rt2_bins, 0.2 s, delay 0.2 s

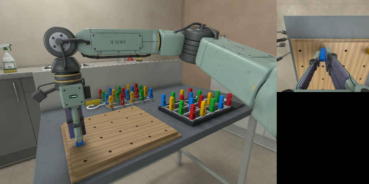R 546 360 60, 0 0 -100, 92 39 0, 12. Camera 146 228 281, 96 -11 -27, -13 -99 -4

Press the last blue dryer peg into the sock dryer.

0 134 116 158 128 128 128 242
